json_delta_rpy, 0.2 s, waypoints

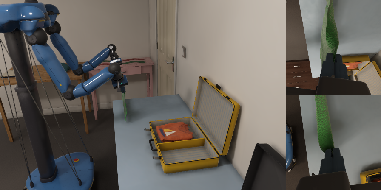R 541 -176 260, 21 51 -84, 97 0 24, 3. L 540 189 259, 21 -51 -84, 97 0 24, 5. Base. Camera 476 -1586 831, 13 91 -40, 99 -15 -4

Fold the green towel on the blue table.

{"right": {"position": {"x": 3.8, "y": 0.7, "z": -4.3}, "rotation": {"roll": -0.2, "pitch": 0.3, "yaw": -0.1}, "grip": 0.01}, "left": {"position": {"x": 4.0, "y": 1.1, "z": -3.8}, "rotation": {"roll": 0.3, "pitch": 0.7, "yaw": 0.5}, "grip": 0.02}}
